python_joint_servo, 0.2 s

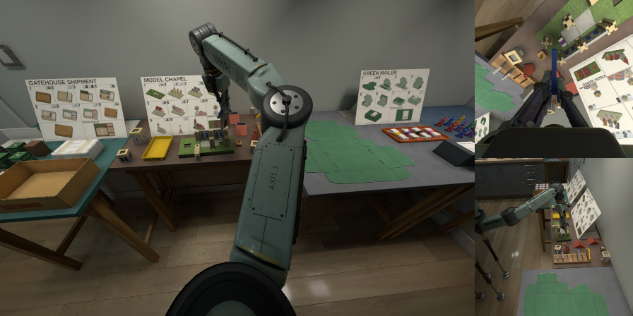R joints 29 116 -88 60 96 -100 -113, 882 -9 1049, 21 -19 -96, 59 81 -3, 6. Torso joints 611. Base. Head -5 43. Camera 239 -7 1346, 73 -7 -68, -9 -100 0
arm.servo_j([0.514, 2.019, -1.541, 1.054, 1.672, -1.737, -1.977])
arm.gripper.move(0.006)
torso.move(0.611)
base.move(0.000, 0.000, 0.000)
head.move(-0.089, 0.746)

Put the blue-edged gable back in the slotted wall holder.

arm.servo_j([0.532, 2.027, -1.573, 1.022, 1.654, -1.755, -1.873])
arm.gripper.move(0.000)
